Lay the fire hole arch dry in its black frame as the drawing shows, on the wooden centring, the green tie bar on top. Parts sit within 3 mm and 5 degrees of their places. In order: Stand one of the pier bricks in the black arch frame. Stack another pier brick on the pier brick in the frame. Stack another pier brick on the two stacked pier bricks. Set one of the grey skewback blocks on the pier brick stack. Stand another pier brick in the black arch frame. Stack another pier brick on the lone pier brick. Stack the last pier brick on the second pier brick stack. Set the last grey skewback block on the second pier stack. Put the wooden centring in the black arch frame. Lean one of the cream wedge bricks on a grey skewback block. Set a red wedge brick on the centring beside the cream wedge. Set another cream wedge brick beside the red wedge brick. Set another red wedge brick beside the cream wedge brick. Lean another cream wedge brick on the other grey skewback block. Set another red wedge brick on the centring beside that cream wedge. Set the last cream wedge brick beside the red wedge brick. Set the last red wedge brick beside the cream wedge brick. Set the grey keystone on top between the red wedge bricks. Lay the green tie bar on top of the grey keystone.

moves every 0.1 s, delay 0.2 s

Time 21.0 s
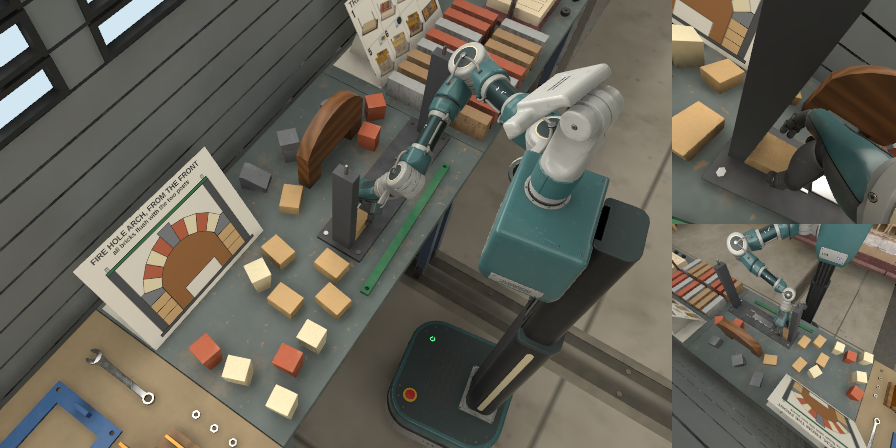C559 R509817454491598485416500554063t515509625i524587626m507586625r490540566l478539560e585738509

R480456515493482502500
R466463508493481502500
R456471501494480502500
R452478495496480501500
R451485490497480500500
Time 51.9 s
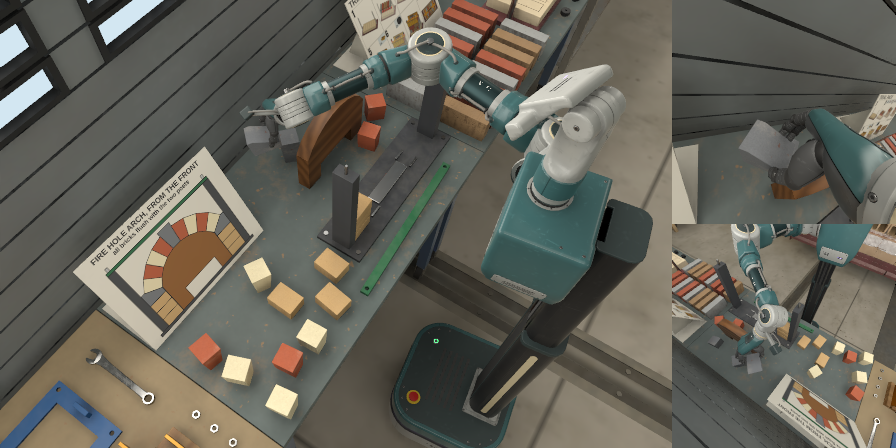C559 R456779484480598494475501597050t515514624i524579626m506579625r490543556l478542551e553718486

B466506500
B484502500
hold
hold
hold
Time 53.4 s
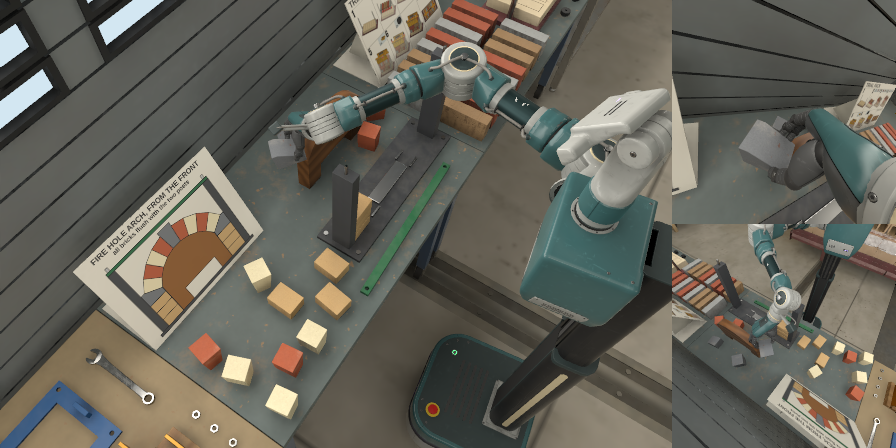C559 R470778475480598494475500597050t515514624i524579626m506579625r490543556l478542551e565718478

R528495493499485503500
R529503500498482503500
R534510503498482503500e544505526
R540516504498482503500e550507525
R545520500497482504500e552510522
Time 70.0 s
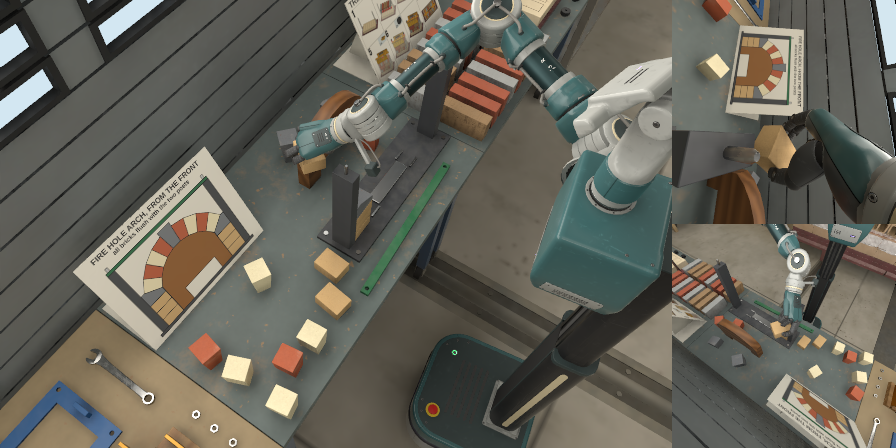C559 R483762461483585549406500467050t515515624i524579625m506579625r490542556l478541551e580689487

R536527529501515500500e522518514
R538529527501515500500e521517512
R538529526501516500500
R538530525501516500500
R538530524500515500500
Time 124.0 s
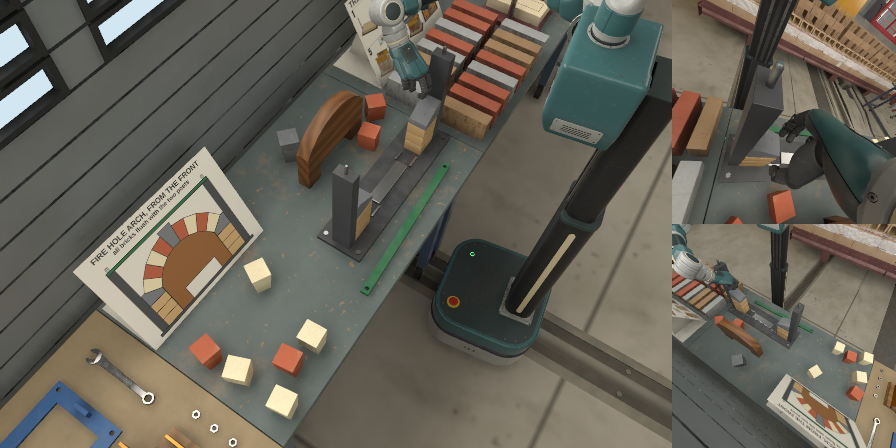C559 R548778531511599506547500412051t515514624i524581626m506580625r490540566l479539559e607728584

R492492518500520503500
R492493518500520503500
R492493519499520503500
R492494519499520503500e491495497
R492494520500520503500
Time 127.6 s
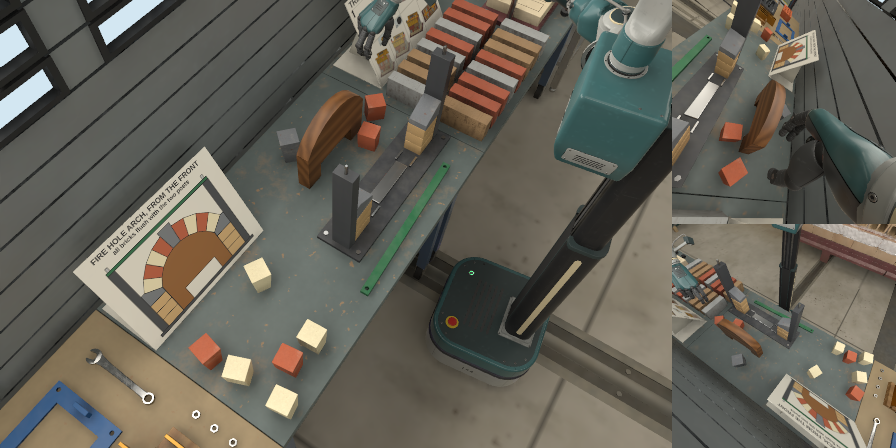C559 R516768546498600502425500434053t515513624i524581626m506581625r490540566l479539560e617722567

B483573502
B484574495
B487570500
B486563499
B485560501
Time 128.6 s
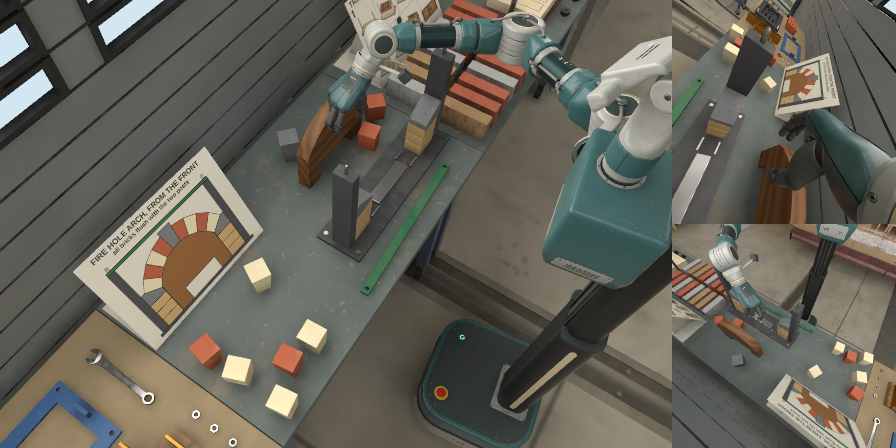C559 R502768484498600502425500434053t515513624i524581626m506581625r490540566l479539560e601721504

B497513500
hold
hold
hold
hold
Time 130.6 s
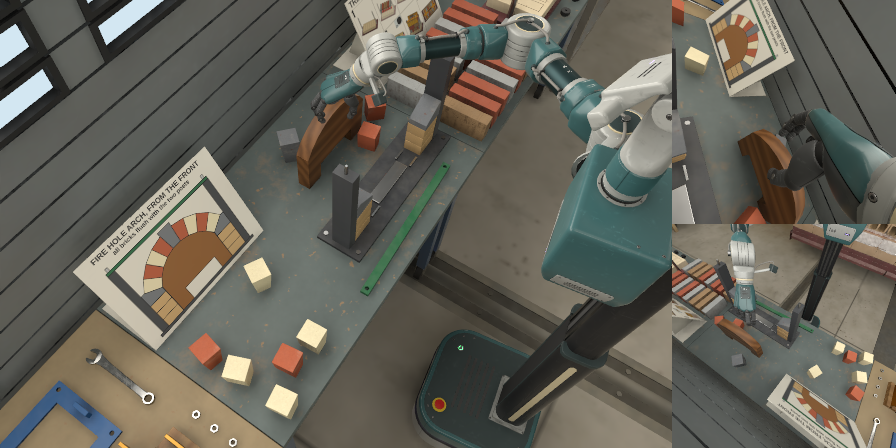C559 R494765492500600510400500501053t515513624i524581626m506581625r490540566l479539560e600717499

R495505524504520500500
R496507526504519499500
R497509527504519499500
R497510526504520499500
R499511523504520499500
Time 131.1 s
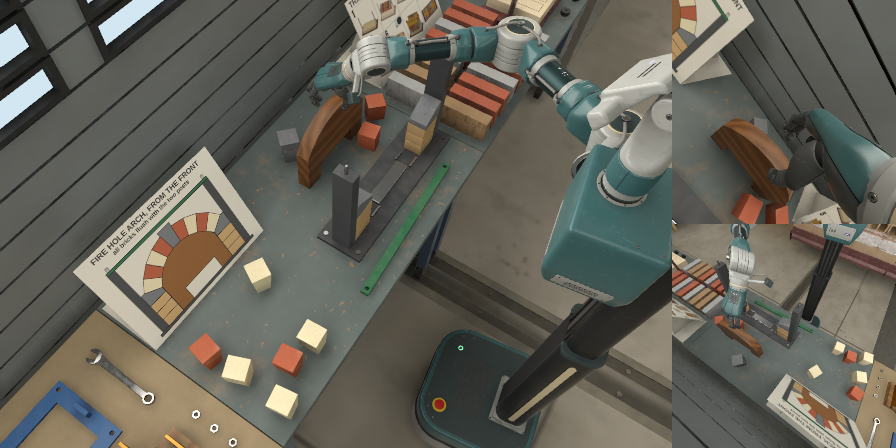C559 R492768505506599514406501535053t515513624i524581626m506581625r490540566l479539560e594717497

R500511519504518498500
R500507510503512499500
hold
hold
hold
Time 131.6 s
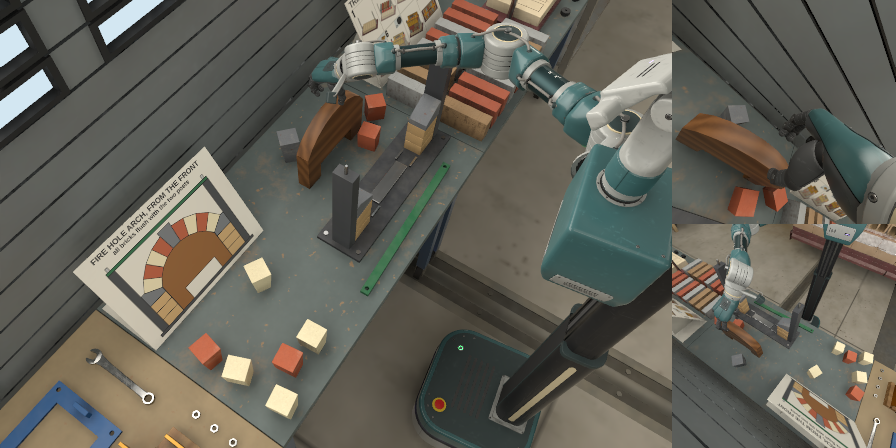C559 R491773514512598516418500557053t515513624i524581626m506581625r490540566l479539560e589719494

hold
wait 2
R500498497
R499497497
R499497497
hold
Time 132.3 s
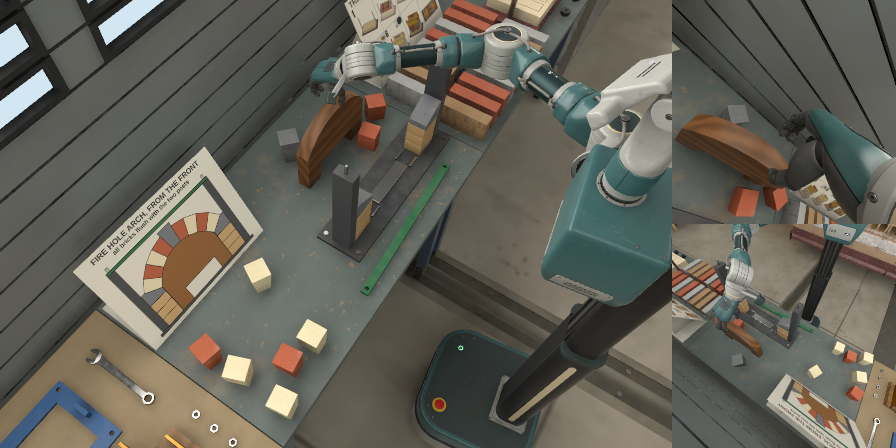C559 R491773513512598517418500557053t515513624i524581626m506581625r490540566l479539560e589719494

hold
R501501498
R502512500e500501499
R503523501499500500500e499507498
R504529502
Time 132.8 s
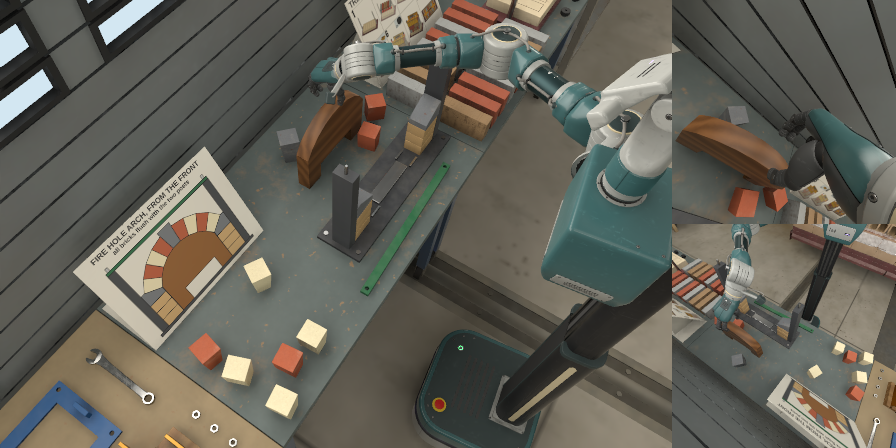C559 R491774513512598517418500557053t515513624i524581626m506581625r490540566l479539560e589719494

R503529501
R502524500
R501517499
R501509499
hold
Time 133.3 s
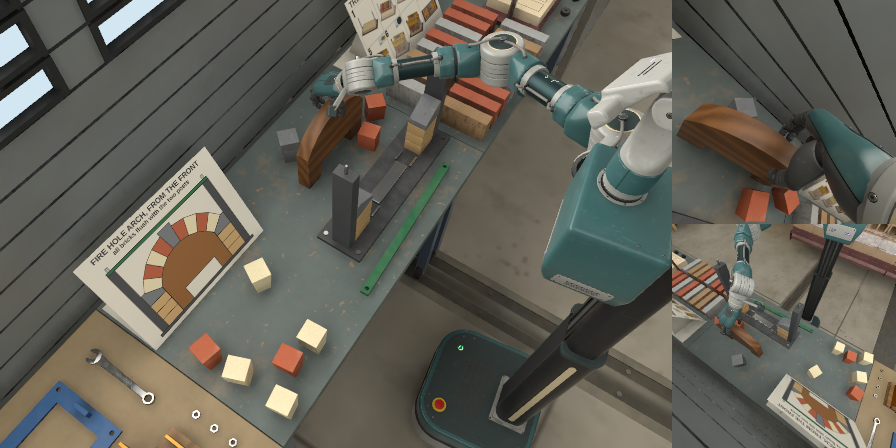C559 R492787515512598516418501557053t515513624i524581626m506581625r490540566l479539560e589724492

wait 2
Rt500507500i500494500m500495500
Rt500512500i500489500m500489500
Rt500513500i500488500m500488500
Rt500511500i500487500m500488500
Rt500504499i500497499m500498499
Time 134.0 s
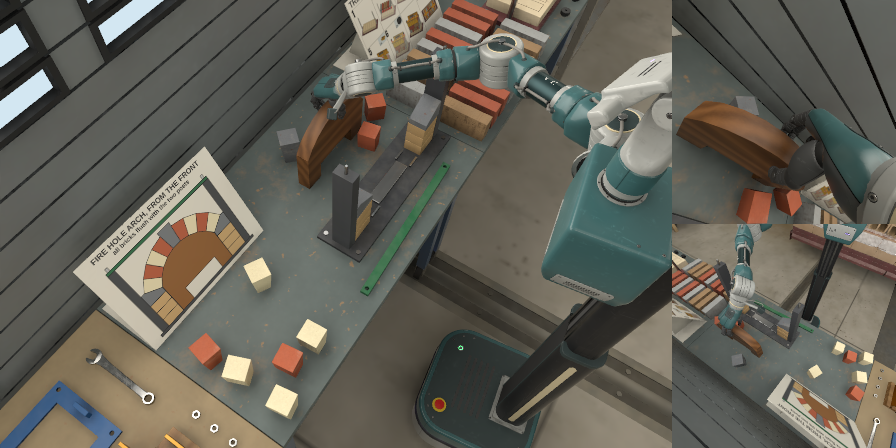C559 R492788515512598516418501557039t515520624i524574626m506574625r490540566l479539560e589725492

Rt501517496i499493498m500494497r500500498l500500498
Rt502529491i498488496m500490495r500500497
Rt503531490i498485496m500487495l500500497
Rt503531489i498482495m500484494r500500497
Rr500500497l501501498
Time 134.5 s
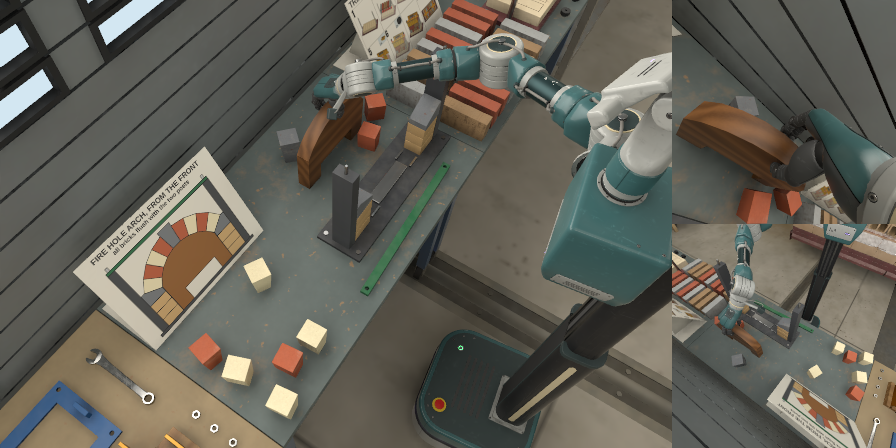C559 R492788515512598516418501557034t515523624i524572626m506572625r490540564l479539558e589725492

Rt503530490l501501498
Rm499484495r500500497l501501498
hold
Rr500501497l500500498
hold
R501497498r500501498l500500498
R501493498
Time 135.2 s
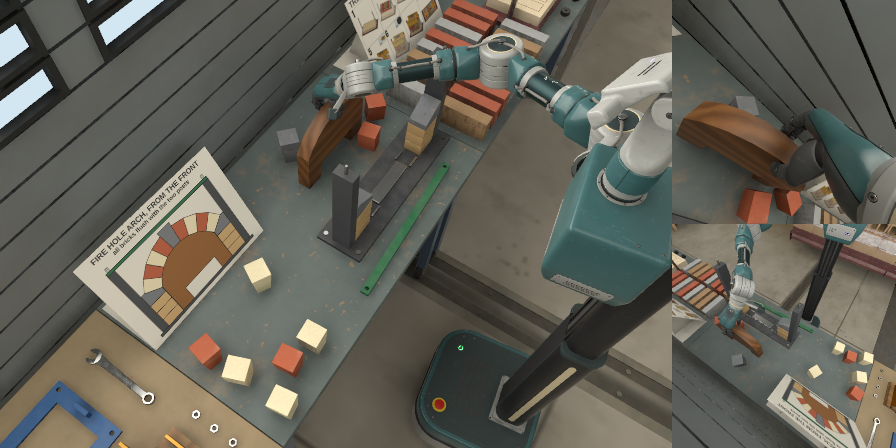C559 R492788515512598516418501557034t515523624i524572626m506572625r490541558l479540553e589725492

R501485498r499501498l500501498
R500474498
R500462498501500500500
R502451496e499480504
R506449493503499498500e503476505
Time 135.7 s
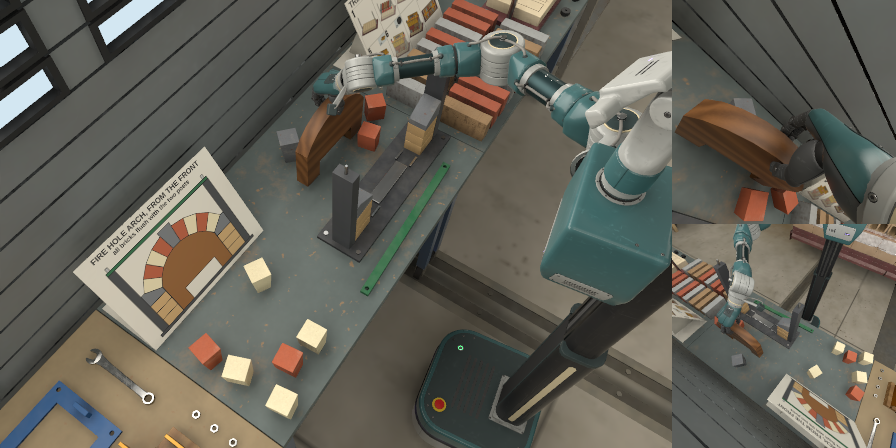C559 R492781515512598516418501557034t516523624i524572626m506571625r490542556l478541551e590722494

R512451487506498497500
R522457482506498496500
R532459479505499496500
R539460478
R541462476501501499500e527484511
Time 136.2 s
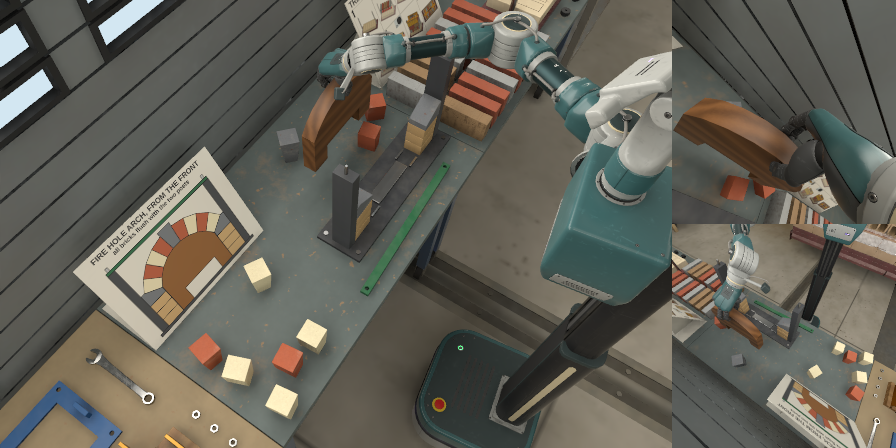C559 R500758509516596524417500555034t516522624i524572626m506571626r490542556l478541551e595712498

R542464474499502500500e526486509
R542467471499502500500e527489508
R541474469e524491506
R539482467t501531489r500501500e521493505
R534491469
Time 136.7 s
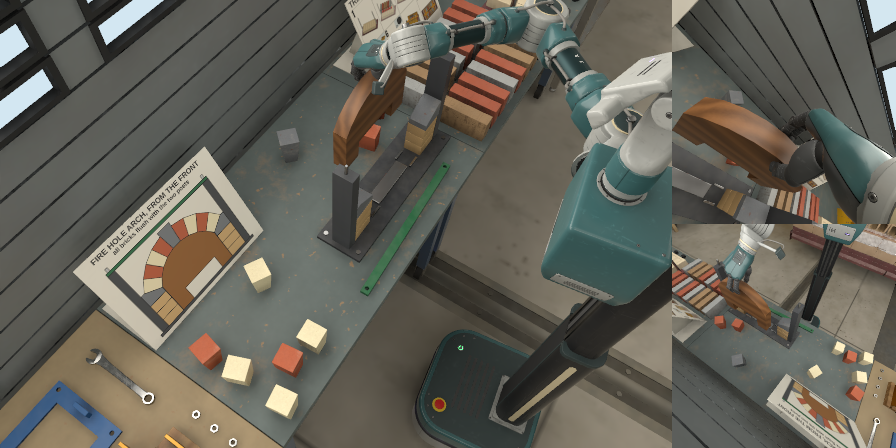C559 R521743496516596524417500556034t517522624i524572626m506571626r490542556l478541551e610706502

R526500474
R517506482
R509508490
R503505495500501500500
R501502497
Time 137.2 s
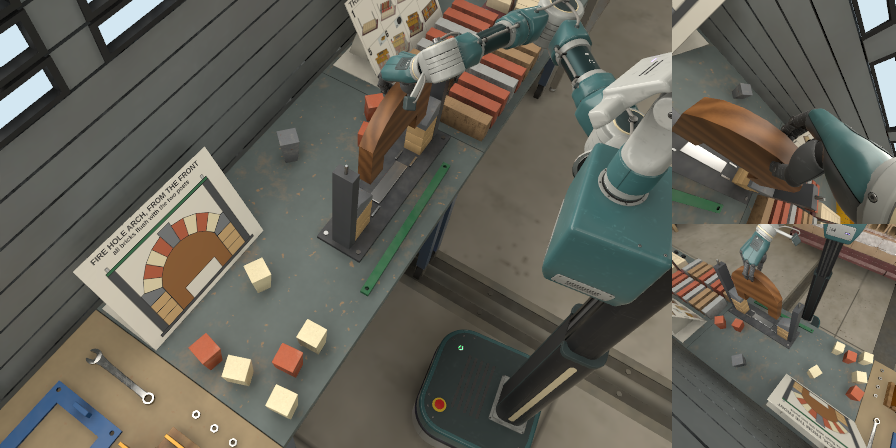C559 R532743486516596524418500557034t516523624i524572626m506571626r490543556l478541551e615706503

hold
hold
hold
hold
R501499499
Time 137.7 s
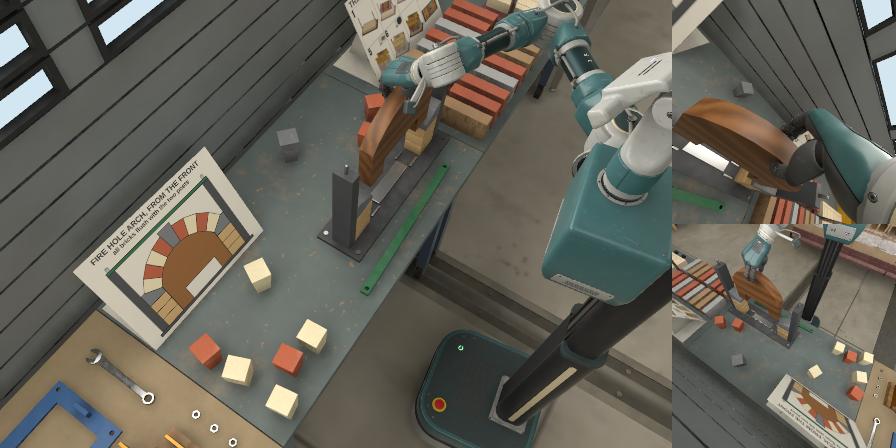C559 R533745485517596524418500557034t516523624i524572626m506571626r490543556l478541551e615706503

R501501499500499500500
R502503499t500531490
R502503499500499500500
R501503499
R500502498
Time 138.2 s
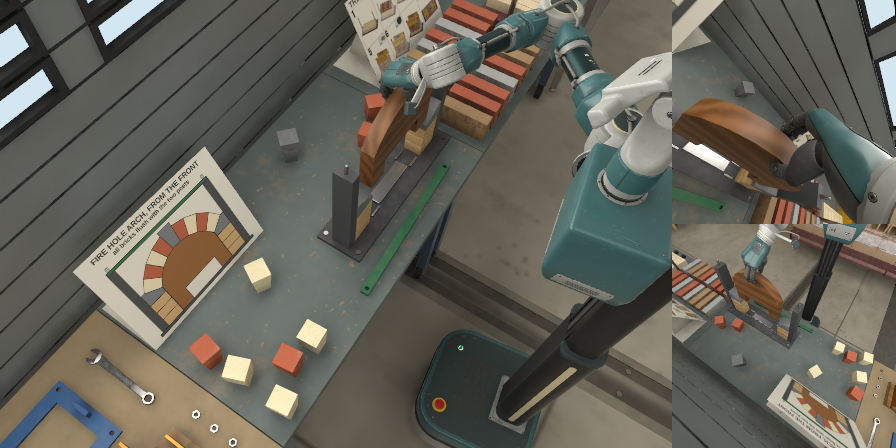C559 R533747486516596523417500556034t516523624i524572626m506571626r490543556l478541551e616707504

R500503498
R500503497
R501503497
R500502497
R499501496
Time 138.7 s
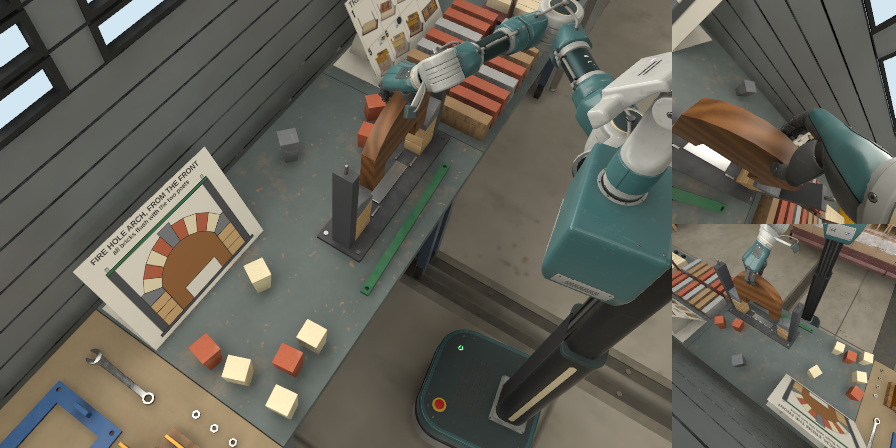C559 R533750486516596523417500556034t515522624i524571626m506571626r490543556l478541551e616708504

R497499494
R497497493
R498498493
R500499496499500501500
R501502498497500502500
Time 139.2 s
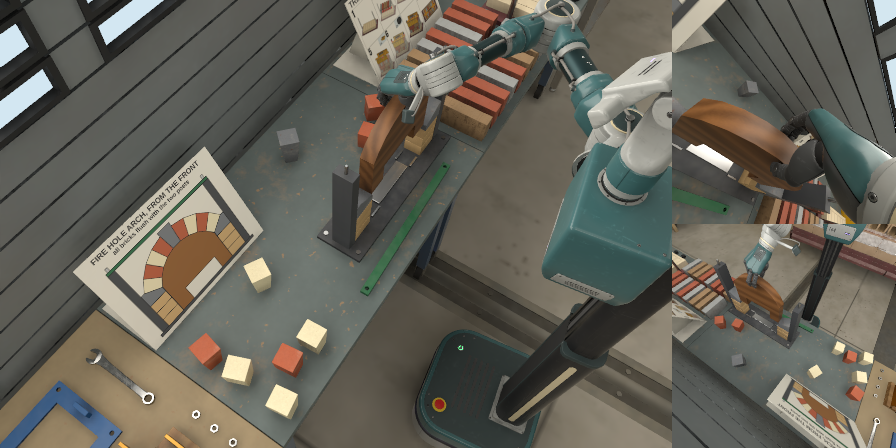C559 R532751484516596523417500556034t515522624i524571626m506571626r490543556l478541551e614709503

R502502500496500503500
R502503500496500503500
R501503499497500503500
R501503499498500502500
R501502499
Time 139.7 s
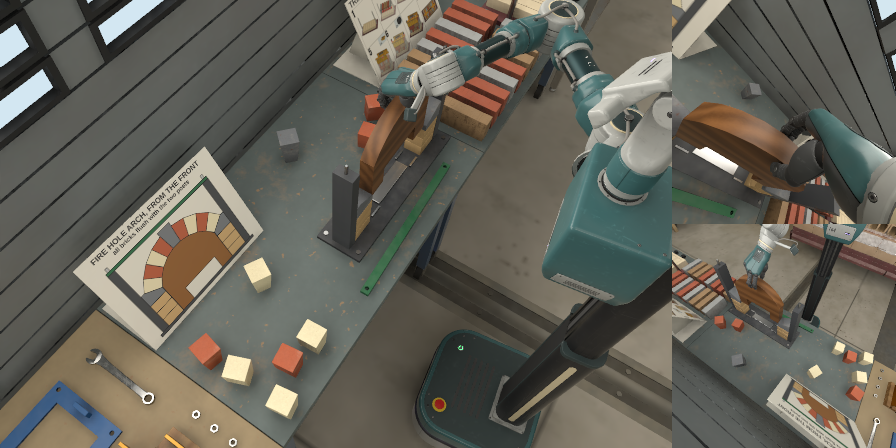C559 R532754485512598518417500556034t515522624i524571626m506571626r490543556l478541551e618711504

R502502500
R502503499
R502503499
R501503499
R501503499e502500500
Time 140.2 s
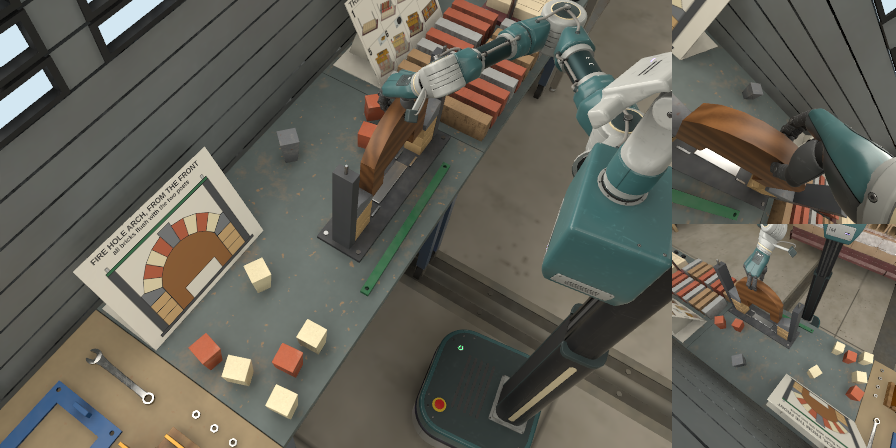C559 R532757485512598517417500556034t515522624i524571626m506571626r490543556l478541551e620712504

R501503498e501498500
R501503498t503531489m499484493
R500502498
R501503498
R501503498
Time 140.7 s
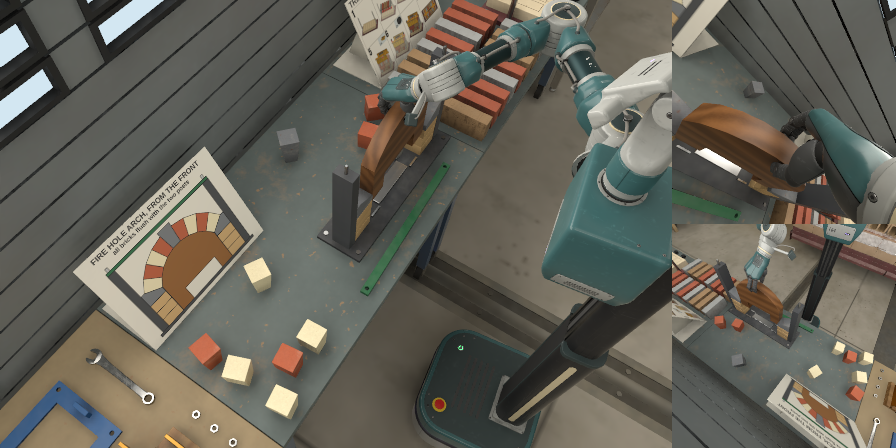C559 R533760486512598517417500556034t515522624i524571626m506571625r490543556l478541551e620712504

R501503498
R501503498
R501503498
R500503498
R500503498
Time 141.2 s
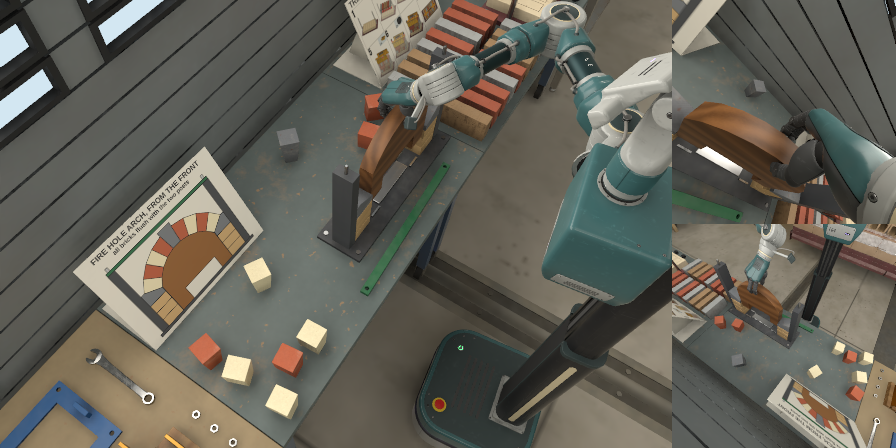C559 R533763486512598517417500556034t515522624i524571626m506571625r490543556l478541551e620713504

R500503498
R501503498
R501503498
R501503498
R501503498
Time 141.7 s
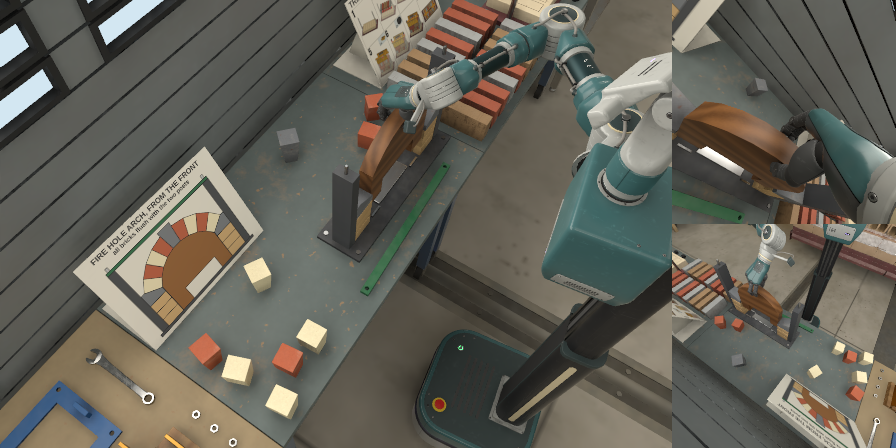C559 R533766486512598517417500556034t515522624i524571626m506571625r490543556l478541551e620714504

R501503498
R501503498
R500503498
R500503498
R501503498
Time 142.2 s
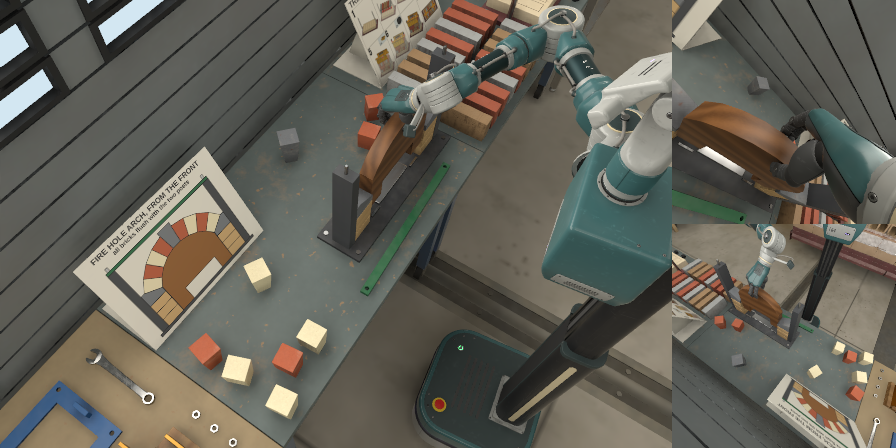C559 R533769486512598517417500556034t516522624i524571626m506571625r490543556l478541551e620716504

R501503498
R501503498
R500502498
R500502498
R501503499
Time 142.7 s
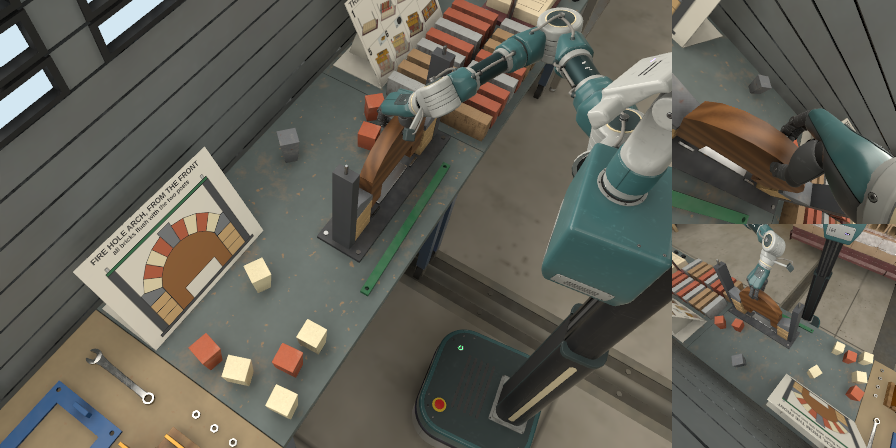C559 R533772486512598517417500556034t516522624i524571626m506571625r490543556l478541551e620717504

R501503499
R501503498
R501503497
R502503497501500501500
R503502497502500502500
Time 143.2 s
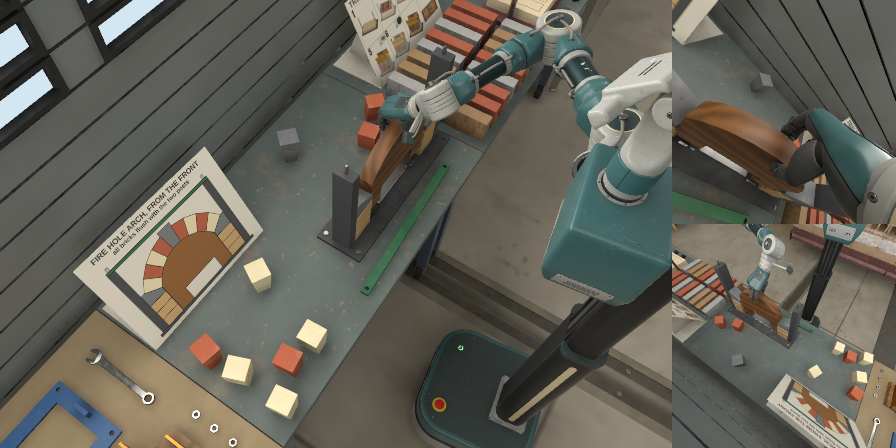C559 R533776486512598517417500556034t516522624i524571626m506571625r490543556l478541551e620718503

R504501496503500502500
R505502496503500502500
R504502496503500502500
R504502496503500502500
R504501496503500502500
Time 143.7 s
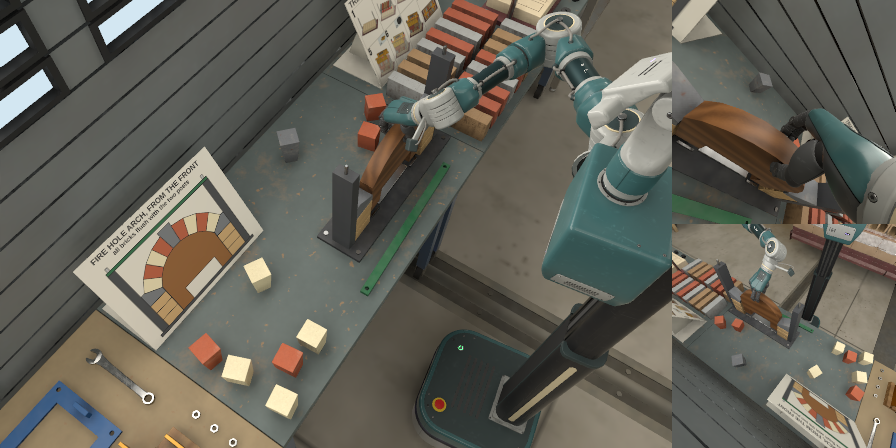C559 R534778485509597521417495556034t516522624i524571626m506571625r490543556l478541551e622720503

R504502496502500502500t501532489m500485494
R504502496502500502500
R504502496502500503500
R504502495502500503500e503500500
R504502495502500503500e503500500
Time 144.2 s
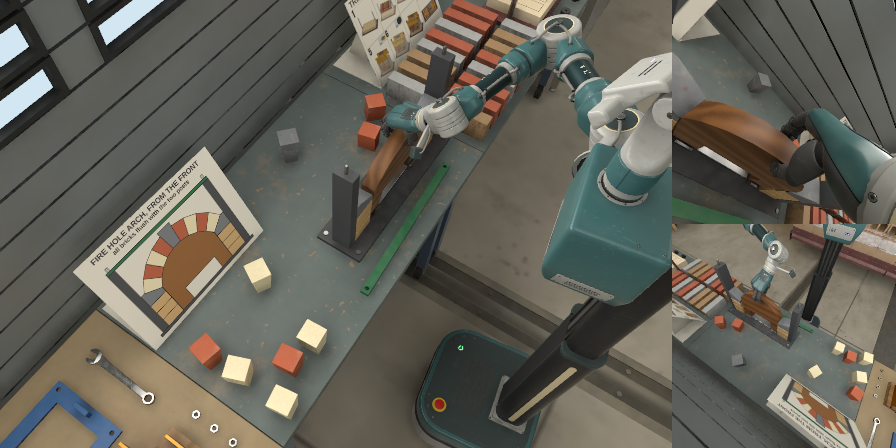C559 R536781484505597525418490556034t515522624i524571626m506571625r490543556l478541551e623721503

R503502496e502500500
R502502497e502501500
R503500497e502500500
R504498496e503500500
R506496495e504499500
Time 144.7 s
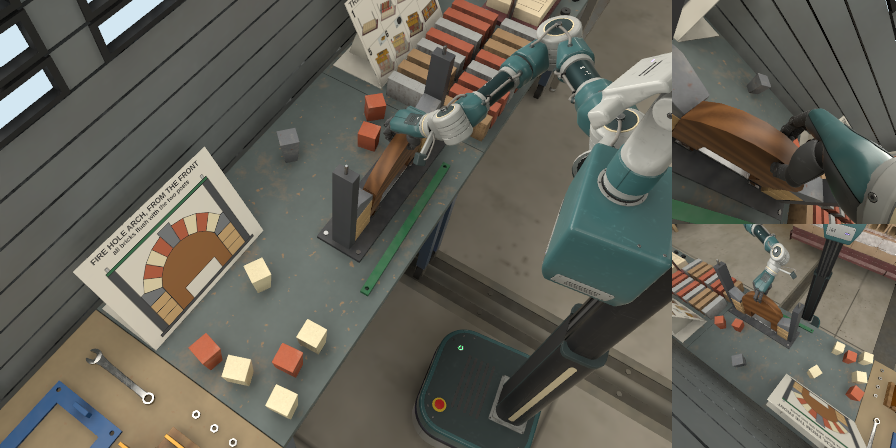C559 R537783484503596526418487556034t515522624i524571626m506571625r490543556l478541551e623722503

R506496494e504499500
R504497495e502499500
R501499498500500498500e500498501
R498500500499500497500
R495499501498500497500
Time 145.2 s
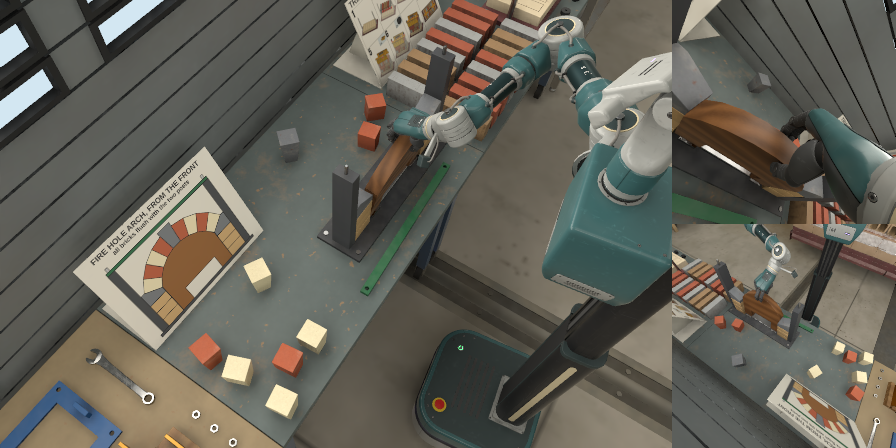C559 R539783482503596526418487556034t516522624i524571626m506571625r490543556l478541551e624722503

R495499501498499497500
R496499502498499497500
R496499502498500497500
R496498502498500497500
R495497501498500497500
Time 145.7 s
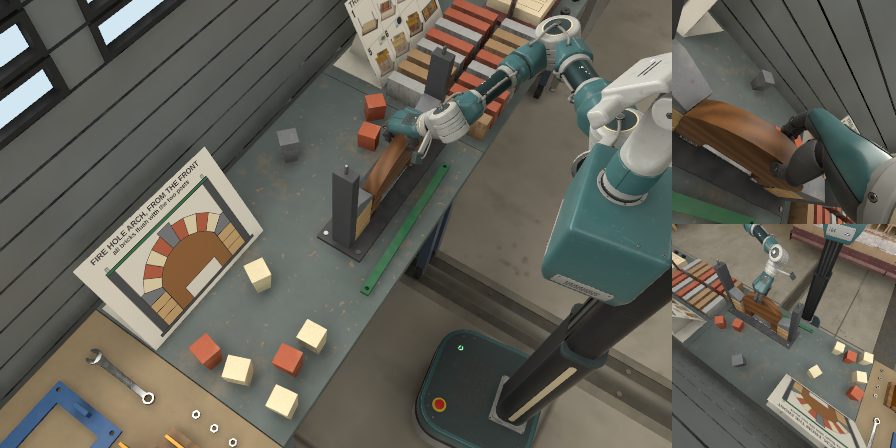C559 R536784484507597523417493556034t516522624i524571626m506571625r490543556l478541551e622721503

R495497501499500497500
R495497502499500497500
R495497502498500497500
R495498502
R497499500499500499500
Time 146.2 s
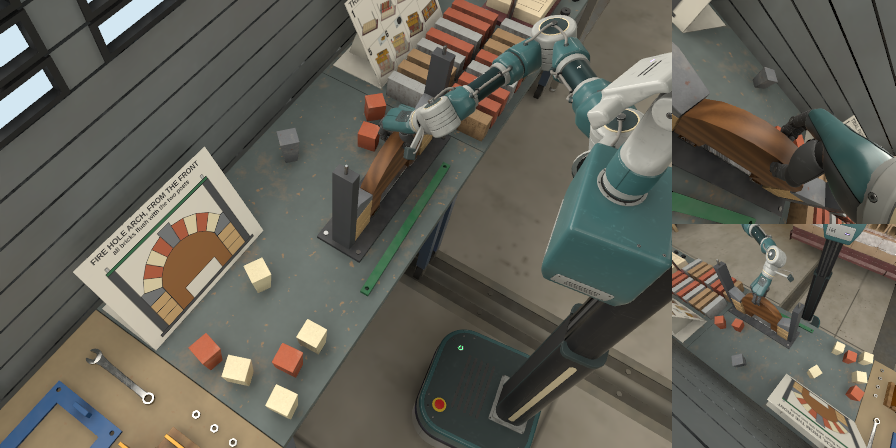C559 R534784486512597520417499556034t516522624i524571626m506571625r490543556l478541551e619721503

R500502499
R501503498
R500497498
R501497498
hold
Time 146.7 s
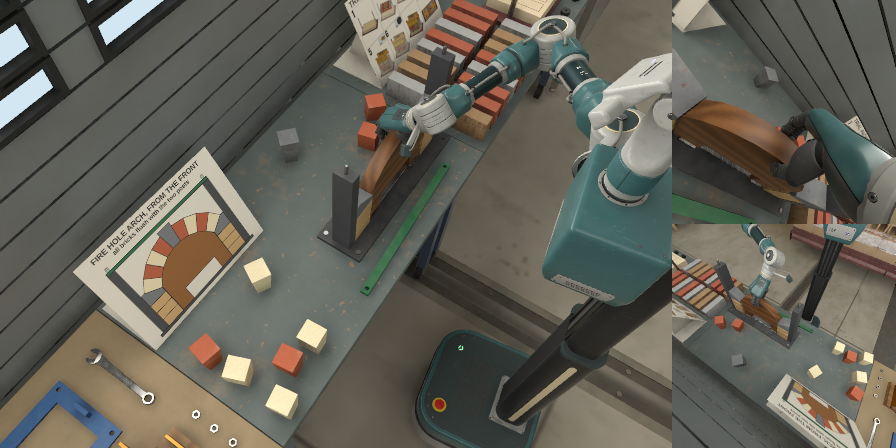C559 R533785486513597519417500556034t515522624i524571625m506571625r490543556l478541551e619721503

hold
hold
hold
R501500499t501529491i499485496m500486495
Rt500513497i499493499m500494498
Rt500499500i500501500m499500500
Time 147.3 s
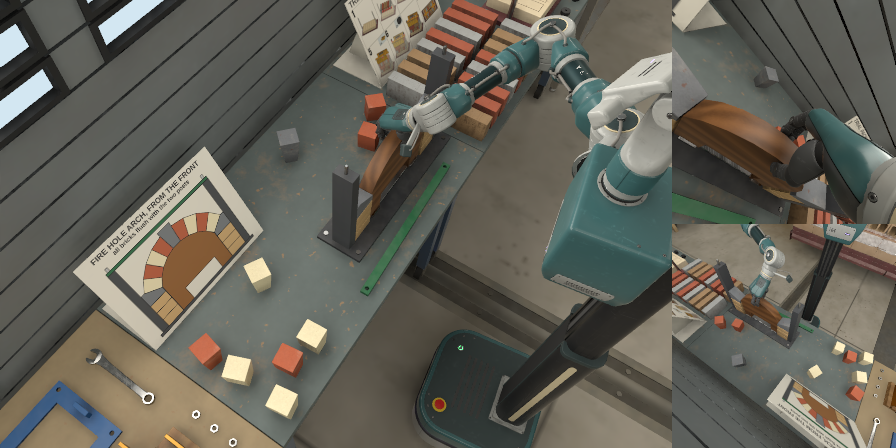C559 R533785487513597519417500556034t515522624i524571625m506571625r490543556l478541551e619721503

Rt500499500m500501500
Rt500499500i500502500m500502500
Rt500499500i500502500m500502500
Rt500496500i500504500m500503500
Rt500491500i500509500m500509500r500500503l500500503
Ri500509500m500511500r500499504l500499503
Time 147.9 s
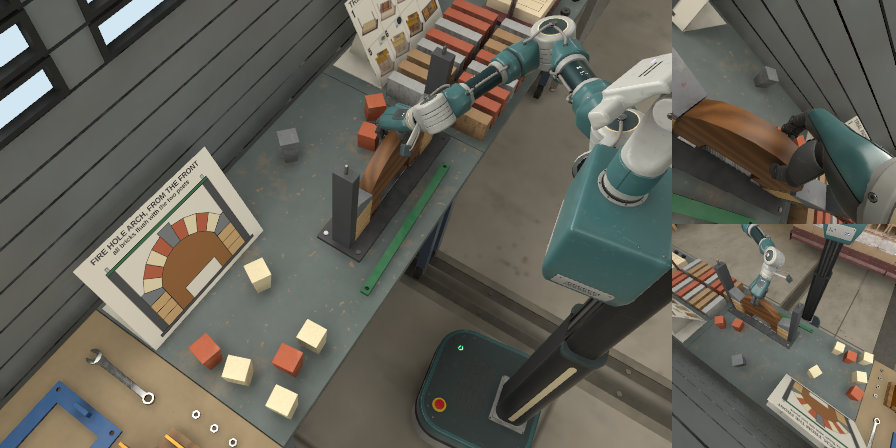C559 R533785487513597519417500556041t515519624i524575626m506575625r490543556l478541551e619721503

Rt500495500i500504500m500506500r500498507l501498506
Rm501500500r500499504l500499504
Rm500497500r500501504l500500503
Rt500501500r500500502l500500502
Rr500500502
